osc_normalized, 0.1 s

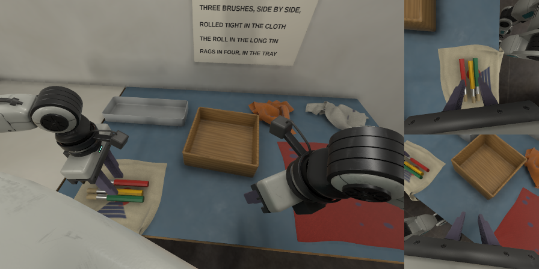R 357 -10 121, 20 25 -95, 74 -67 -2, 39. L 250 347 70, 0 0 -100, -90 -44 0, 39. Base. Head 25 48. Camera 141 33 524, 61 28 -74, 42 -91 0

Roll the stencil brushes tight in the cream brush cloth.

[0.011, -0.004, -0.001, -0.009, 0.017, -0.037, 0.40, 0.028, -0.006, 0.020, 0.000, 0.000, 0.037, 0.39, 0.000, 0.000, 0.000, 0.000, 0.000]
